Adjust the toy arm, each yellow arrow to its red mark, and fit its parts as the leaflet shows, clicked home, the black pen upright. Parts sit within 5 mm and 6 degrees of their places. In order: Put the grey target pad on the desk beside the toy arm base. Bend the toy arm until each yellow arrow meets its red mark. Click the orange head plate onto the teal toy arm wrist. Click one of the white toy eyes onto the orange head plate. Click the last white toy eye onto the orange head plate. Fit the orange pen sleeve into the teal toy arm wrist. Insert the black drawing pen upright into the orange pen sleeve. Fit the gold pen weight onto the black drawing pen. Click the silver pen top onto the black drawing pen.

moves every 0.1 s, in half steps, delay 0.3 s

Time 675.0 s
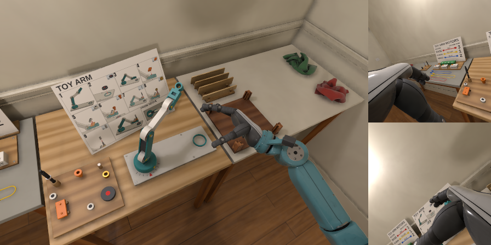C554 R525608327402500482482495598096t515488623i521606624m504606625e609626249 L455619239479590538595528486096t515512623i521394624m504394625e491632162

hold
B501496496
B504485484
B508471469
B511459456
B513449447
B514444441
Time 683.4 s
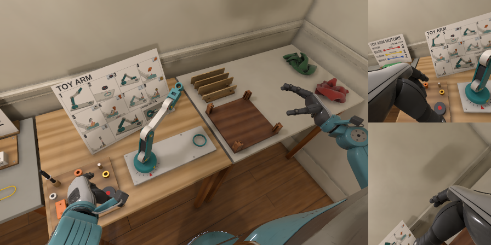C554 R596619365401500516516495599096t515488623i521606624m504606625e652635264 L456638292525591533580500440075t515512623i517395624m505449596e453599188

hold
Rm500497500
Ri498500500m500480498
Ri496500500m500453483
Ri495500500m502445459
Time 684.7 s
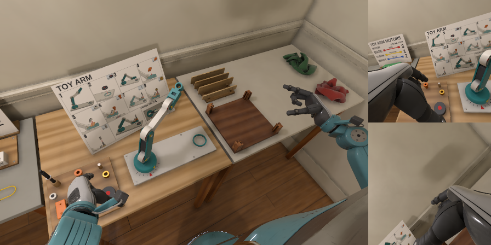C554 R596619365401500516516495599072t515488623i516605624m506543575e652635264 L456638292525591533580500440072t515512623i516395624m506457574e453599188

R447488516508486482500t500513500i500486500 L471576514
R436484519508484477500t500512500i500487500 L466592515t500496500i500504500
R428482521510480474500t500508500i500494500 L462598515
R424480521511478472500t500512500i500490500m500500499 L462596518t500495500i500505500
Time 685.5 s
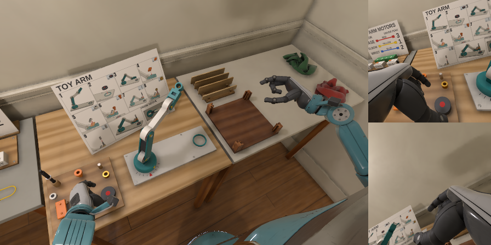C554 R573614371404528496491482598031t515515624i516578625m506543574e655633291 L444668297526591533579500439040t515491625i516417626m506457574e459614194

R423480523511480472500t500499500
R422480520511478472500m500500501
R420480519511478472500e437464586 L500500500
R419480521511480472500
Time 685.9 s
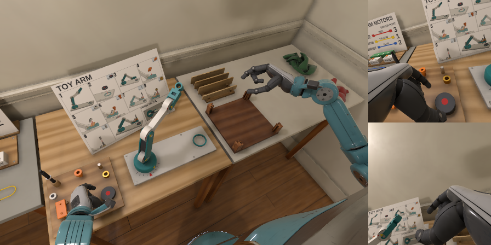C554 R557611375413548485472478593029t515516624i515577625m506543574e648628311 L441676298526591534579500439044t515493625i515413626m506457574e461617196

R417482520511480472500
R419482521511478472500
R419480521511478472500
R417480520511480472500
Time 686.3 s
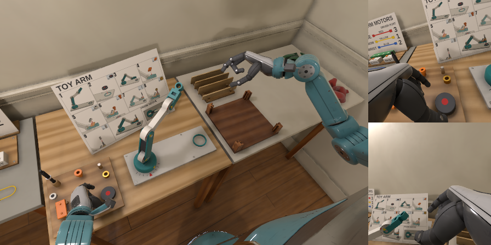C554 R540608379428566478454478586031t515515624i515578625m506543574e634619328 L441676298525591534580500439046t515495625i515412626m506457575e461617197

R417482520513480473500
R420484519513480473500
R421488517511480472500
R429498512511480472500
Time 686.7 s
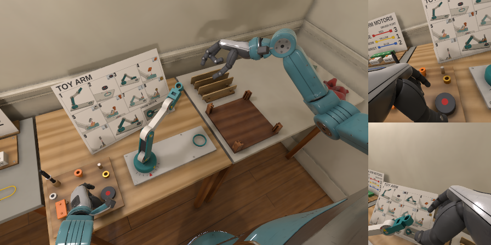C554 R524605384447580474437483575031t515515624i515578625m506543574e616606340 L441676298525591534580500439046t515495625i515412626m506457575e461617197

R437510505513480473500
R452526500513480473500
R465538496512482475500
R479540493509486480500
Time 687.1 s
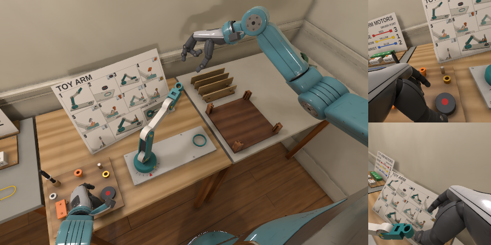C554 R510605386468591474423491564031t515515624i515578625m506543574e597590343 L441676298525591534580500439046t515495625i515412626m506457575e461617197

R488532493507490488500
R496520495504494493500
hold
hold
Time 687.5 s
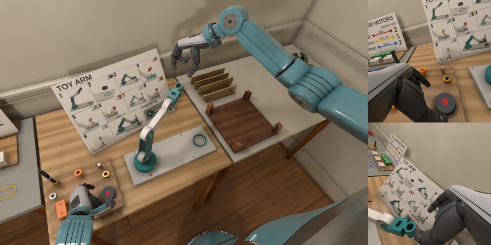C554 R505612385484596478416499555031t515515624i515578625m506543574e589585342 L441676298525591534580500439046t515495625i515412626m506457575e461617197

hold
L501512505
L505526512500502500500
L509538517
L511542518
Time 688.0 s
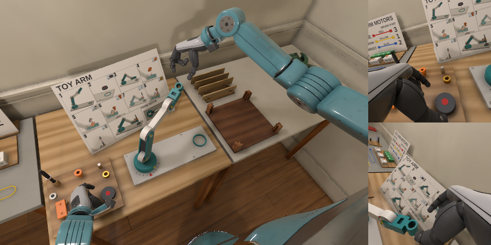C554 R505613385486597479416500554031t515515624i515578625m506543574e588585341 L441676298525591534580500439046t515495625i515412626m506457575e461617197

L511540513
L507530508
L502516504
hold
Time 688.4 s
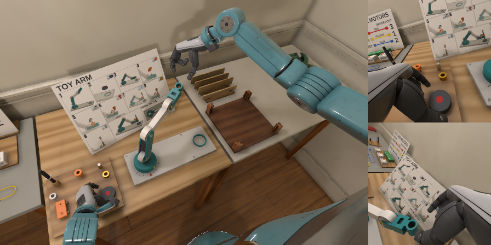C554 R505613385486597479416500554031t515515624i515578625m506543574e588585341 L443683301526591534579500439046t515495625i515412626m506457575e464621200

Lt499498500
L503508499500500500500t499500500
Lt500496500i501505500m500500499
Lt500491500i501509500m500500497
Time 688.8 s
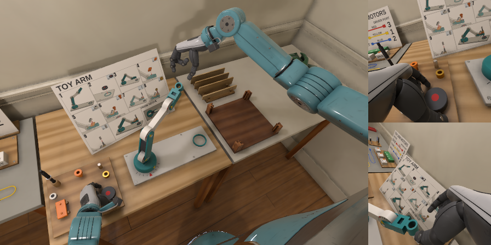C554 R505613385486597479416500554031t515515624i515578625m506543574e588585341 L444686302526590534579500439047t516496625i515412626m506457575e465623202

L503506499t500490500i501510500
L503500499i500505500m500500497
L501496498t499496500i499500500m500500497
Lt499500500i499496500m500500497
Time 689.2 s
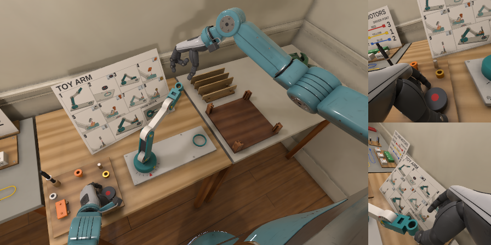C554 R505613385486597479416500554031t515515624i515578625m506543574e588585341 L444686302526590534579500438042t516494625i516417626m506457573e465623202

Lt499503500m500500504
Lt500506500i500493500
hold
Lt500504500
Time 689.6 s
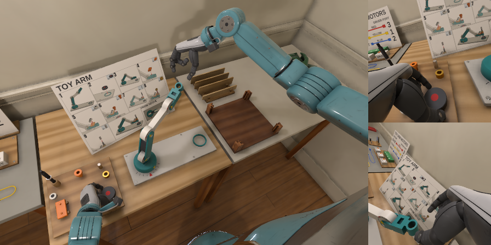C554 R505613385486597478416500554031t515515624i515578625m506543574e588585341 L444685302526590534579500438037t515489625i515418626m506457569e465623202

Lt500497500i500503500
hold
Li500504500
Lt500497500i500504500
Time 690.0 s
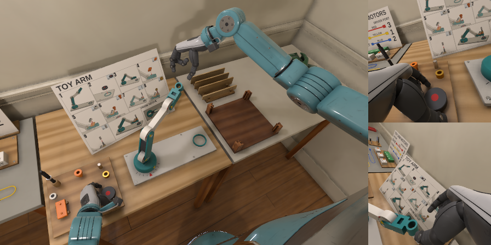C554 R505613385486597479416500554031t515515624i515578625m506543574e588585341 L444685302526590534579500439045t515494625i515412626m506457574e465623202

Lt500497500i500504500
Lt500497500i500505500
Lt500497500i500505500
Lt500497500i500505500
Lt500497500i500505500
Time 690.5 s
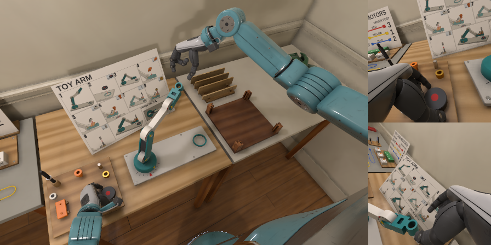C554 R505613385486597479416500554031t515515624i515578625m506543574e588585341 L444685302526590534579500439037t515489625i515418626m506457574e465623202

Lt500496500i500506500
L500498500t500498500i500503500
L500488500t501493499i501507499m500500498
L500476500t501488498i501512497m500500497
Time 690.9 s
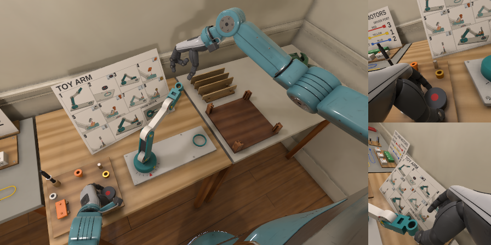C554 R505613385486597479416500554031t515515624i515578625m506543574e588585341 L444685302526590534579500439031t515486625i515424626m506457574e465623202

L500472500t501487498i501513497m500500497e485484494
L500474500t501485498i501514497m500500497e487484495
L500482500m500500497
Lm500500497
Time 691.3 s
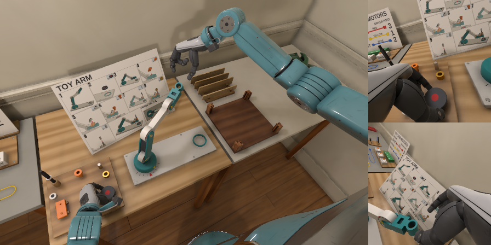C554 R505613385486597479416500554031t515515624i515578625m506543574e588585341 L444683302526590534579500439029t515485624i515426625m506456573e464622201

Lm500500497
hold
Lm500500497
L504492500
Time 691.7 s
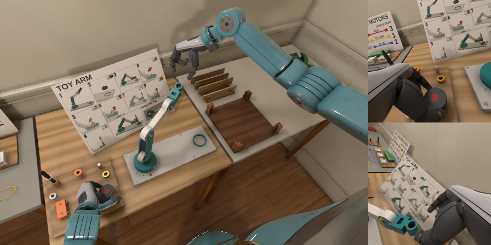C554 R505613385486597479416500554031t515515624i515578625m506543574e588585341 L444679302526590534579500439029t515485624i515426625m506456568e463620200

L511478501500502500500m500500497
L531476506500504500500
L562484512500506500500
L590496517500510500500m500499499
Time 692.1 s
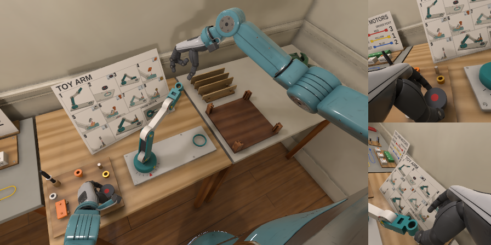C554 R505613385486597478416500554031t515515624i515578625m506543574e588585341 L445677302526590534579500438029t515485624i515426625m506456565e462619200

L603500522500512500500
L605500526500512500500
L605498530500512500500
L604498536501512498500e536534534
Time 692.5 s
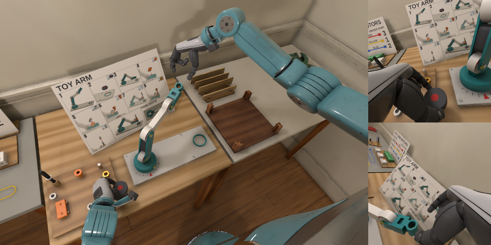C554 R505613385486597479416500554031t515515624i515578625m506543574e588585341 L462675305528591532575500433029t515485624i515426625m506456563e468624201

L602498540501512498500
L600498543500512500500
L599496548500514500500
L597496551500512500500
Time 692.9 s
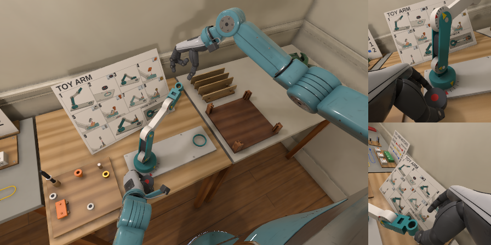C554 R505613385486597479416500554031t515515624i515578625m506543574e588585341 L483675313531590530569500427029t515485624i515426625m506455563e476632207

L594498554500512500500
L590500561500512500500e541514569
L583500568500514500500
L574500577500512500500
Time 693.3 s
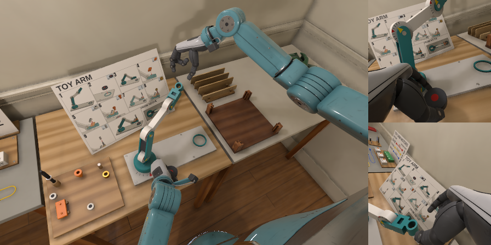C554 R505613385486597479416500554031t515515624i515578625m506543574e588585341 L504675323533590526562500422029t515485624i515426625m506455563e486638219

L564502585501512498500
L555506594501512498500
L542508600500512500500
L534510598500512500500
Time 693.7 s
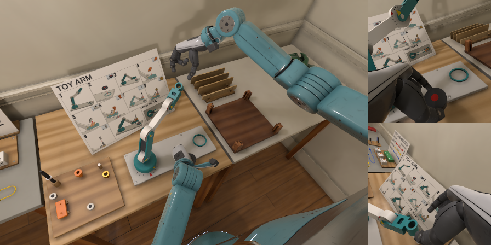C554 R505613385486597479416500554031t515515624i515578625m506543574e588585341 L520675339536590523554500416029t515485624i515426625m506455563e495638236

L529514590500510500500e524458592
L521520567503508499500e511460573
L510526538e498470545
L502524513e493484521
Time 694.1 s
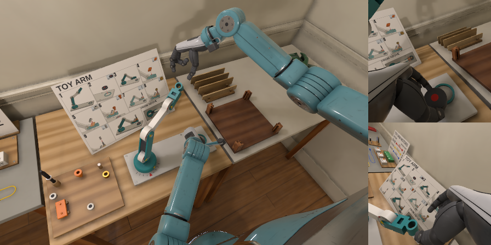C554 R505613385486597479416500554031t515515624i515578625m506543574e588585341 L528677359538591519547499412029t515485624i515426625m506455563e501631257

L496516502500500500500e492492509
L497508501e493496505
hold
hold
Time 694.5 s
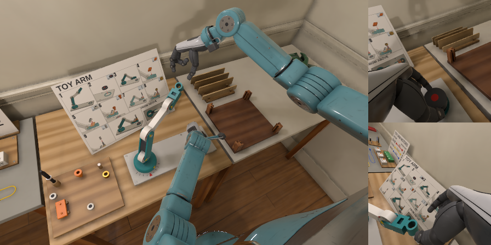C554 R505613385486597479416500554031t515515624i515578625m506543574e588585341 L530681364538590520545500411029t515485624i515426625m506455563e501627263

hold
hold
L497506501
L496512500e495496504
L496512500e493494505
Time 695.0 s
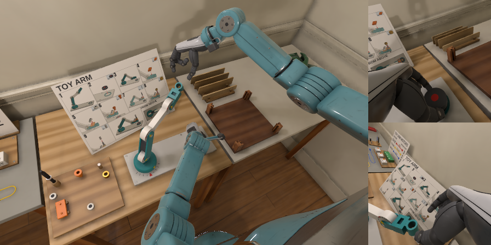C554 R505613385486597479416500554031t515515624i515578625m506543574e588585341 L530682364538590519545500411029t515485624i515426625m506455563e500626264

L497512498e495494504
L501508498e498496503
Le499500502
hold
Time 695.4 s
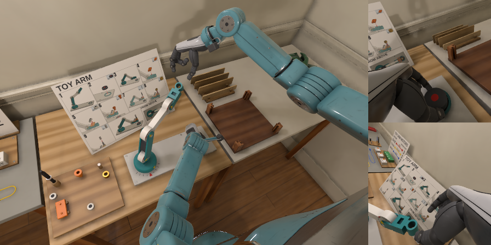C554 R505613385486597479416500554031t515515624i515578625m506543574e588585341 L529684364538590520545500411029t515485624i515426625m506455563e499625264

Lt500485498
hold
Lt500493499i501507499
Lt501500500i500501500
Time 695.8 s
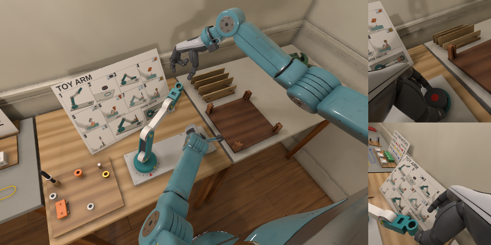C554 R505613385486597479416500554031t515515624i515578625m506543574e588585341 L529685364538590520545501411029t515485624i515426625m506455563e499625264

Lt500501500i500499500
L500502500t500501500i500498500
Lt500502500i500498500
Lt500503500i500497500
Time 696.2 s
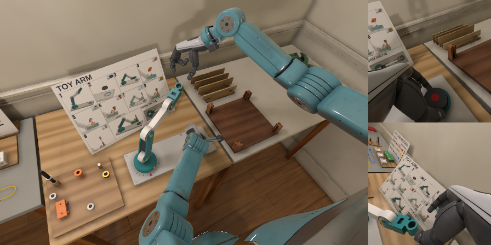C554 R505613385486597479416500554031t515515624i515578625m506543574e588585341 L529685364538590520545500411032t515486624i515425625m506455563e499625264

Lt500505500i500493500m500501504
Lt500503500i500493500m500501507
Lm500502507
Lt500498500i500499500m500500506
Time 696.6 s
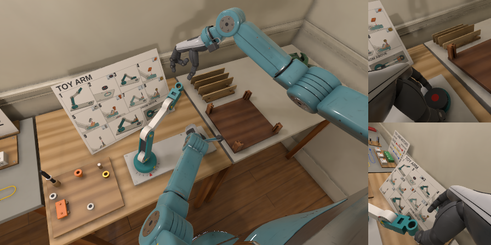C554 R505613385486597479416500554031t515515624i515578625m506543574e588585341 L529685364538590519545500411036t515489624i515421625m506456564e499625264

L497490498i500501500m500500504
L491474495500498500500m500499503
L484454488500496500500
L479432481500494500500
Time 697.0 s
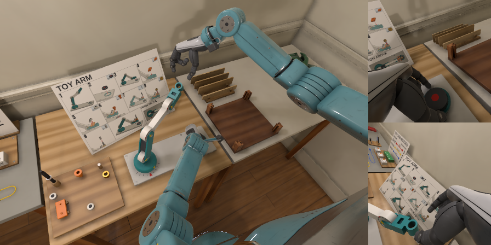C554 R505613385486597479416500554031t515515624i515578625m506543574e588585341 L529685364538590519545500411038t515490624i515417625m506457572e499625264

L478414474501490498500m500500501
L481402468501486498500e461502475
L482398467501482498500e465498480
L483398465502482497500e473496487
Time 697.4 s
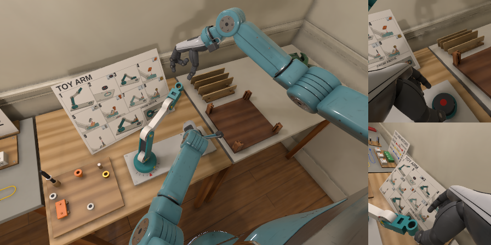C554 R505613385486597478416500554031t515515624i515578625m506543574e588585341 L525671360537590522549501413037t515489624i515418625m506456574e492627259

L480398466502482497500
L479398465501482498500
L474398469501482498500
L465400473501480498500e476480514
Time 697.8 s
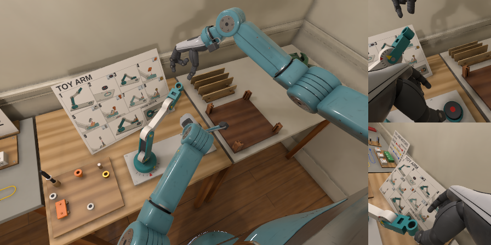C554 R505613385486597478416500554031t515515624i515578625m506543574e588585341 L521650353536589528560501420037t515489624i515418625m506456574e486627256

L449410480502478497500e463470516
L431422488502478497500
R498506499 L413446499502478497500
R499518495 L403474512501480498500
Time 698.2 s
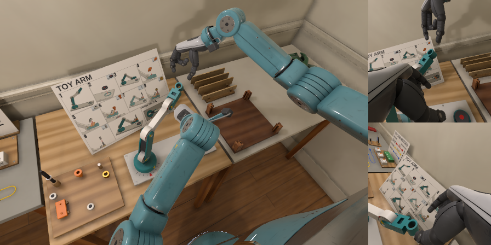C554 R505613385486597478416500554031t515515624i515578625m506543574e588585341 L513629347533588535571501430037t515489624i515418625m506456574e481623258

R498528492 L404502523501482498500
R498532492 L417526533501484498500
R497530494 L447546536501488498500
R498530492500502500500 L481560537
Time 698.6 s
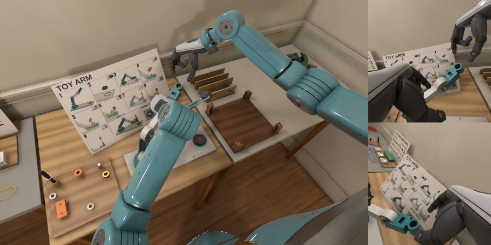C554 R505617384486597479416500554031t515515624i515578625m506543574e588587341 L494623349529587540581500441037t515489624i515418625m506456574e475619257

R496530491 L504560532e516508504
R498530492 L514548524e514506503
R497522494 L510530515502498501500
R499510497 L506514506
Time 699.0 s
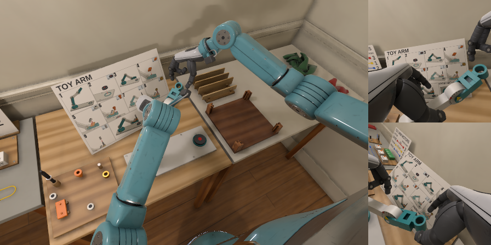C554 R504622383486597479416500554031t515515624i515578625m506543574e589590340 L487632356528586542584499445037t515489624i515418625m506456574e475620257

hold
hold
hold
Rt500506500i500495500 Lt500495500i500505500
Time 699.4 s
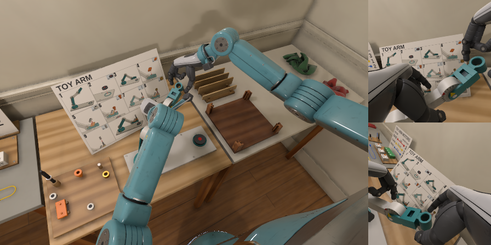C554 R504626382486597479416500554031t515515624i515578625m506543574e589593339 L489637359528586543584500446037t515489624i515418625m506456574e478621257

hold
Ri500495500 Li500505500
Rt500504500i500495500 Lt500496500i500505500
Rt500504500i500495500 Lt500496500i500505500
Ri500495500 Lt500496500i500505500
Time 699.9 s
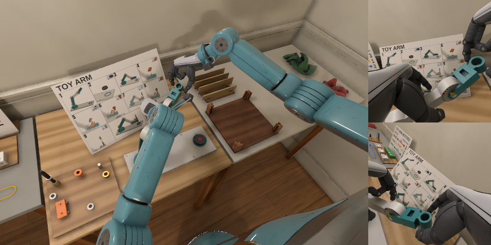C554 R504626382486597479416500554023t515520624i515574625m506543574e589593339 L489637358528586543584500446030t515484624i515422625m506456574e478621257

Rt500504500i500495500 Lt500496500i500505500
Rt500504500i500495500 Lt500496500i500504500
Rt500504500i500495500 Lt500496500i500505500
Rt499504500i500495500 Lt500496500i500505500
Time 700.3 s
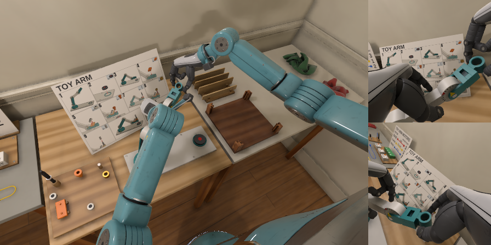C554 R504626382486597479416500554017t515524624i515568625m506543574e589593339 L489637358528586543584500446023t515480624i515428625m506457574e478621257

Rt499499500i500497500 Lt500495500i500505500
Rt501511497i502489496m500500498 Lt500495500i500505500
Rt502523492i504478491m500500497 Lt500495500i500505500
Rt504533487i506470486m500500497 Lt499495500i500505500
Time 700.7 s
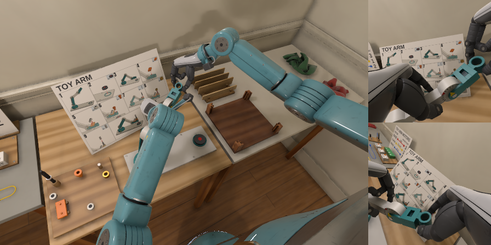C554 R504626382486597479416500554013t515526625i515564626m506543574e589593339 L489637358527586543584500446016t516476625i515433625m506457574e478621257

Rt503531488i505471487m500500497 Lt499500500i500505500
Rt503531488m500500497 Lt500495499i500505499
Rm500500497 Lt502482495i503517494m500500497
Rm500500497 Lt503471489i505526488
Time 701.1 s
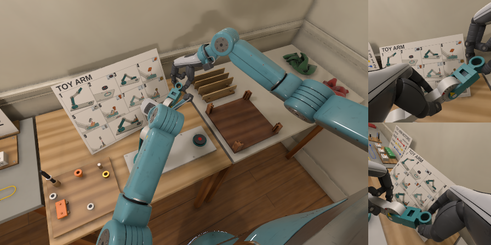C554 R504626382486597479416500554010t515528624i515562625m506543572e589593339 L489637358528586543584500446010t515472625i515438626m506456574e478621257

R500502500 L502502501t504468486i506529485m500500497
R504506500500502500500m500500497 L503504502499502502500t504467486i506530485m500500497
R511512501497504501500 L507506504496504502500m500500497
R517520503495506501500m500500497 L510512506494508503500t503468487m500500497
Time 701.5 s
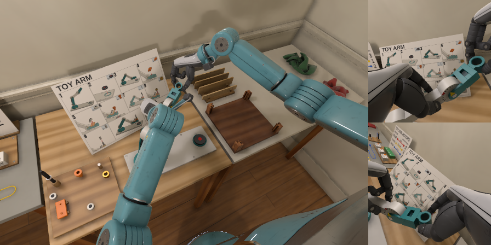C554 R504626382486597479416500554010t515528624i516562625m506544568e589593339 L489637359527586543584500446007t516470624i516440625m506456572e478621257

R526530503493508505500 L515518506493510505500m500500497
R533538503492512507500 L521524507490512506500
R538546501491514508500t504530488i505470486m500501498 L525528509488514509500m500500497
R541552496489516507500 L527534506487516511500
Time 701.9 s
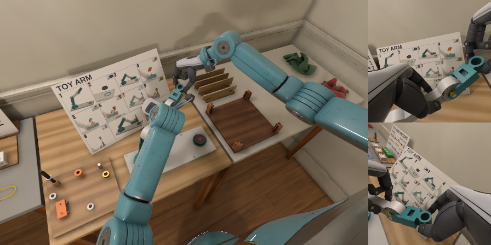C554 R507629382484596477419500558009t515529624i516563625m507544564e593597339 L491639359527588538581500442007t516470624i516440625m506456568e478620259

R543558490488516509500 L529540502487518511500m500500497
R541560484487518511500 L526542499486518513500
R538564478489518512500 L526546494485520514500
R535566471488520514500 L524550491484520516500m500499499
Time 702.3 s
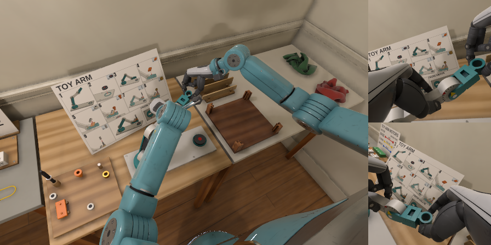C554 R516639382475593472426500567010t515529624i515563625m507545562e604607337 L497645360524593528574501433007t516470624i516440625m506456565e480619262

R531566465488520514500 L521552487484520516500
R531562467489520515500 L521550487487520515500
R531564467490518513500 L522544485488520514500
R525560464490518513500 L519546483488518514500
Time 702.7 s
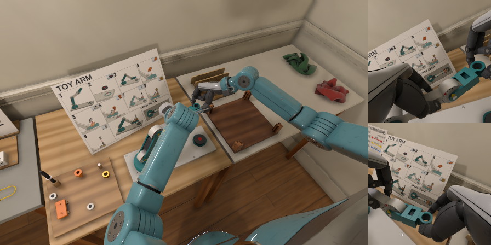C554 R523651378464588469435500576010t515529624i515563625m507545562e613616332 L501652359518597516565501424007t515470624i516440625m506455563e482618264

R516554463491516511500 L513544482489516515500
R510546467493514512500 L508540482490514513500
R503536470494512510500 L504536484491512511500e496502495
R500526472495510509500e516518472 L502532485495510509500
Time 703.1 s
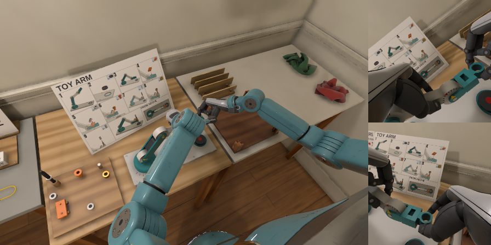C554 R530665370451582469447500585010t514529624i515563625m507545562e624628320 L506660355508600506553501415008t516470624i516440625m506455563e485619265

R499518481498508508500 L500522488496508507500
R500512488 L500510493498506503500
R499508495497502505500 L499508497499504502500
R498506499496500507500
